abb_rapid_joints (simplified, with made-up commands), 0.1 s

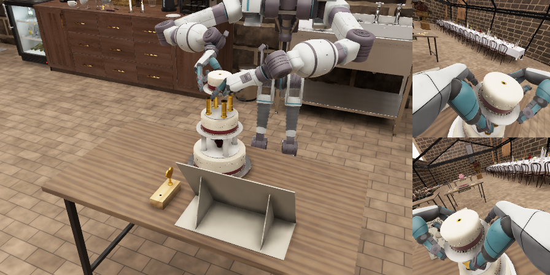R joints 57 66 -49 126 29 -67 120, 688 -268 1149, 50 50 -70, 71 -70 1, 72, tips 19 -5 153, 18 120 154, 8 56 79. L joints 92 17 -83 67 121 -51 5, 759 -198 1149, -49 -49 -72, -70 71 0, 73, tips 20 5 153, 19 -120 155, 9 -56 78. Torso joints 551. Base. Camera 2127 46 1750, -84 -20 -51, -23 97 -1
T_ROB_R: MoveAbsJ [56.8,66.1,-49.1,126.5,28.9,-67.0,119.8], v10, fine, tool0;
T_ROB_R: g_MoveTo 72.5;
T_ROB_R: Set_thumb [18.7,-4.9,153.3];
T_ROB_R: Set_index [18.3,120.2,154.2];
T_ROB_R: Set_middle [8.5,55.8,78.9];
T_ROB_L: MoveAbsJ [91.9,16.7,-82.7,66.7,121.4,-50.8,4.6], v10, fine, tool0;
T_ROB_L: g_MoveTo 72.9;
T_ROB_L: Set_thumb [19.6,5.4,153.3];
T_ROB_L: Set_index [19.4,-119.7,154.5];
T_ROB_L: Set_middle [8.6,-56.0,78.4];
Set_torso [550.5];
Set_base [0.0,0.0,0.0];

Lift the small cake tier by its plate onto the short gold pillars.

T_ROB_R: MoveAbsJ [56.2,65.5,-49.5,126.9,26.2,-67.3,120.4], v30, fine, tool0;
T_ROB_R: g_MoveTo 57.5;
T_ROB_R: Set_thumb [23.5,2.3,155.0];
T_ROB_R: Set_index [20.5,111.3,156.2];
T_ROB_R: Set_middle [8.5,55.9,78.9];
T_ROB_L: MoveAbsJ [91.2,17.3,-82.5,67.9,121.0,-49.2,4.6], v50, fine, tool0;
T_ROB_L: g_MoveTo 57.9;
T_ROB_L: Set_thumb [25.6,-2.7,155.1];
T_ROB_L: Set_index [21.0,-113.6,155.9];
T_ROB_L: Set_middle [8.7,-56.0,78.3];
Set_base [0.0,-0.1,0.0];
